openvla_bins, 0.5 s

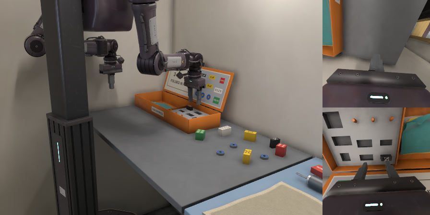R 169 -34 1457, 5 95 32, -56 -24 79, 53. L -260 -110 1510, 0 96 29, -76 18 -63, 0. Base. Camera 1278, 1 -96 -29

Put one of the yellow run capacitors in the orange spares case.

175 140 65 136 107 110 149 128 128 128 128 128 128 8 128 128 128
